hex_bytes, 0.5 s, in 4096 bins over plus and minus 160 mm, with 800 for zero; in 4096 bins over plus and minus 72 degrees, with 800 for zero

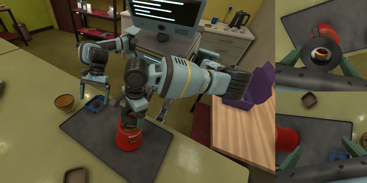R -179 463 436, -11 86 -50, -98 -1 19, 110. L 13 423 321, 1 100 1, -49 0 87, 96. Base. Camera 633, 5 67 74, 100 -7 0

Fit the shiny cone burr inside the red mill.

5F6D908246FE8369AE00085485492180280583F5E2800800800
